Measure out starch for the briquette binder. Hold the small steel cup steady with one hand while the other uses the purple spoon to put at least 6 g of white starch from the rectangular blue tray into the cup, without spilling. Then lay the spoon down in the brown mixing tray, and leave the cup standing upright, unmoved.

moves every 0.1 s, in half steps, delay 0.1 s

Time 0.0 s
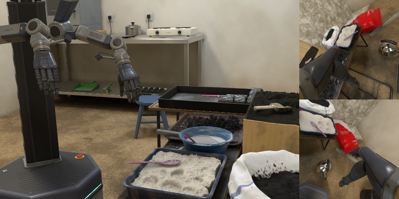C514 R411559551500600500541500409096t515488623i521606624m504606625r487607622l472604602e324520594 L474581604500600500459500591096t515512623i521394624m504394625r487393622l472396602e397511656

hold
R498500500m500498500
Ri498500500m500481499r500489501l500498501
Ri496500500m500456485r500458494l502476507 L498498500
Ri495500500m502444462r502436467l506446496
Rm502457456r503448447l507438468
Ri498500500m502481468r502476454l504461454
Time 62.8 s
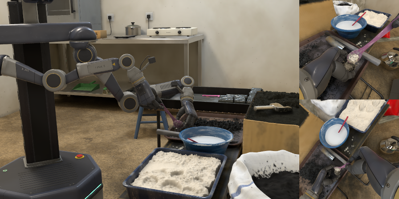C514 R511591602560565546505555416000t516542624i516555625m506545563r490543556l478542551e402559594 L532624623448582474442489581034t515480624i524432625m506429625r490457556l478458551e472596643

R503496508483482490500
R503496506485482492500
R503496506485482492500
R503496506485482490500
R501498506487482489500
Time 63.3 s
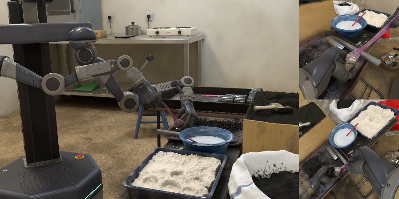C514 R513590604557568546524539411000t516542624i516555625m506545563r490543556l478542551e401563594 L532624623448582474442489581034t515480624i524432625m506429625r490457556l478458551e472596643

R501496506487482489500
R501498506487482489500
R500498504489482489500
R498498504489482489500
R498500504487482487500
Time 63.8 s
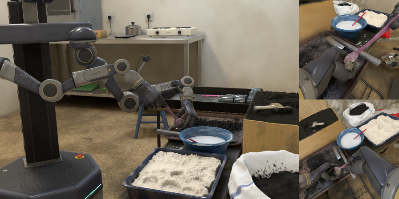C514 R514590605556568547543525413000t516543624i516555625m506545563r490543556l478542551e398569592 L532624623448582474442489581034t515480624i524432625m506429625r490457556l478458551e472596643

R498500504487480487500
R498500504489480487500
R496498504488480485500
R496500504487480487500
R496500504487480487500
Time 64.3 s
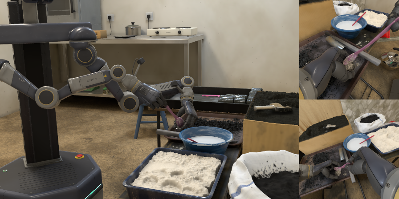C514 R513590607555568549560508421000t516543624i516555625m506545563r490543556l478542551e395576589 L532624623448582474442489581034t515480624i524432625m506429625r490457556l478458551e472596643

R498500502489480487500e490514479
R496502502486478485500
R496500502486478485500
R496502504486478485500
R496500504489480487500
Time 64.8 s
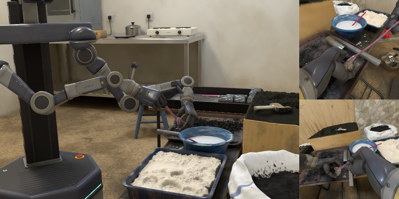C514 R513591607553568551575490435000t516543624i516555625m506545563r490543556l478542551e391580584 L532624623448582474442489581034t515480624i524432625m506429625r490457556l478458551e473596643

R496500502493490493500
R496498500
R493494495506506501500
R489492487515516504500
R484490484521522506500
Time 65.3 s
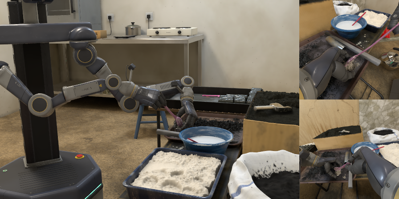C514 R512591607554567551577487437000t516543624i516555625m506545563r490543556l478542551e390582582 L532624623448582474442489581034t515480624i524432625m506429625r490457556l478458551e473596643

R482488482525524505500
R482488480525526505500
R482488482525526507500
R482490482527524507500
R484488480527522507500
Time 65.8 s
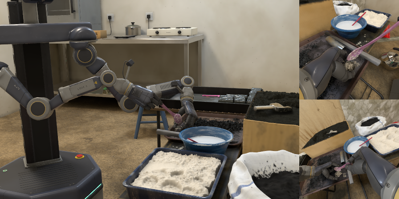C514 R507587601563557553558510419000t516543624i516555625m506545563r490543556l478542551e387586585 L532624623448582474442489581034t515480624i524432625m506429625r490457556l478458551e473596643

R486490481523520508500
R487492487519516506500
R491496493510508503500
hold
hold
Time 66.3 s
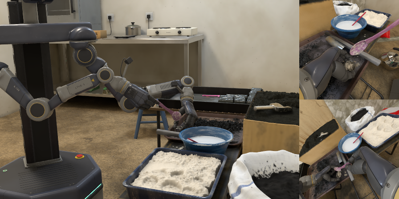C514 R505586598567552553548524415000t516543624i516555625m506545563r490543556l478542551e386587586 L532624623448582474442489581034t515480624i524432625m506429625r490457556l478458551e473596643

hold
hold
hold
hold
hold
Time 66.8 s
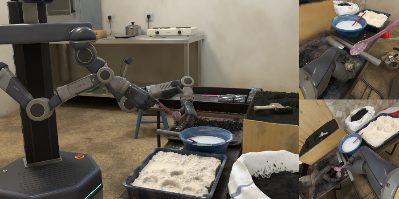C514 R505586598567552553548524416000t516543624i516555625m506545563r490543556l478542551e386587586 L532624623448582474442489581034t515480624i524432625m506429625r490457556l478458551e473596643

hold
hold
hold
hold
hold
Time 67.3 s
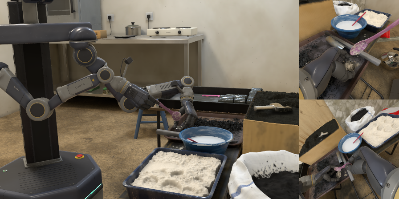C514 R505586598567552553548524416000t516543624i516555625m506545563r490543556l478542551e387587586 L532624623448582474442489581034t515480624i524432625m506429625r490457556l478458551e473596643

hold
hold
hold
hold
hold
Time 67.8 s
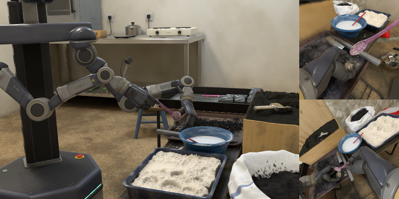C514 R505586598567552553548524416000t516543624i516555625m506545563r490543556l478542551e387587586 L532624623448582474442489581034t515480624i524432625m506429625r490457556l478458551e473596643

hold
hold
hold
hold
hold
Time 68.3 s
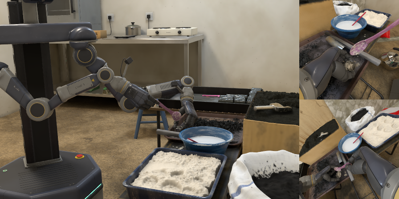C514 R505586598567552553548524416000t516543624i516555625m506545563r490543556l478542551e386587586 L532624623448582474442489581034t515480624i524432625m506429625r490457556l478458551e473596643

hold
hold
hold
hold
hold
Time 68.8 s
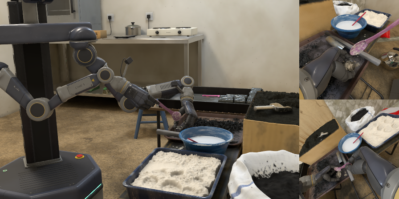C514 R505586598567552553548524416000t516543624i516555625m506545563r490543556l478542551e386587586 L532624623448582474442489581034t515480624i524432625m506429625r490457556l478458551e473596643

hold
hold
hold
hold
hold
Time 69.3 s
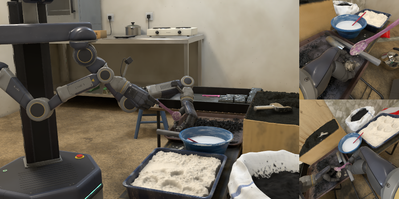C514 R505586598567552553548524416000t516543624i516555625m506545563r490543556l478542551e387587586 L532624623448582474442489581034t515480624i524432625m506429625r490457556l478458551e473596643

hold
Rt504528486i505475487
hold
hold
hold
